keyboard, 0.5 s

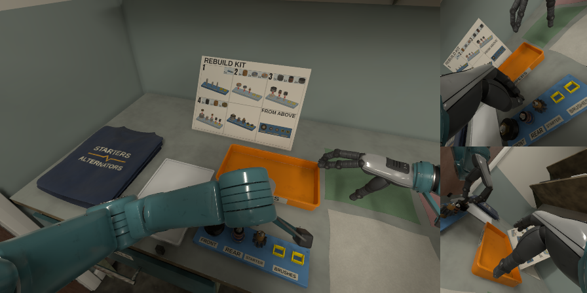R 295 405 336, -49 82 31, -69 -57 44, 96, tips 15 -12 123, 21 106 124, 4 106 125. L 86 424 255, 0 100 0, -36 0 -93, 8, tips 15 -36 124, 21 -58 125, 4 -60 125. Base. Head 20 41. Camera 545, 0 66 75, 100 0 0

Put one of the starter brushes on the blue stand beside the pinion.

L> d52 f31 s35 x8 thumb 0 1 1 middle 0 1 0
